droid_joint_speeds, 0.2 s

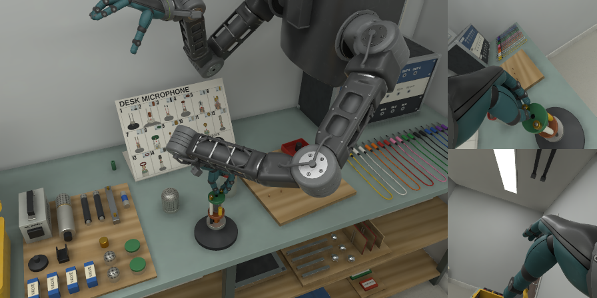R joints 36 15 -29 128 -6 -67 44, 583 -62 629, 76 30 -57, 61 -7 79, 96, tips 15 -12 123, 21 106 124, 4 106 125, -13 107 122. L joints 48 28 -73 88 86 -104 -119, 378 110 184, 0 0 -100, 100 3 0, 8, tips 15 -34 125, 24 -58 126, 6 -57 125, -10 -43 55. Torso joints 602. Base. Camera 734 885 1009, -33 -71 -62, -91 41 2

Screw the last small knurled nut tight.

[0.00, 0.00, 0.00, 0.00, -0.01, 0.00, 0.00, 0.00, 0.000, 0.000, 0.000, 0.000, 0.000, 0.000, 0.000, 0.000, 0.000, 0.000, 0.000, 0.000, -0.30, 0.31, 0.40, 0.22, 0.16, 0.53, 1.00, 0.80, 0.000, 0.012, 0.000, 0.000, -0.026, 0.001, 0.000, -0.024, 0.000, 0.000, 0.003, 0.020, 0.000, 0.000, 0.000, 0.00]
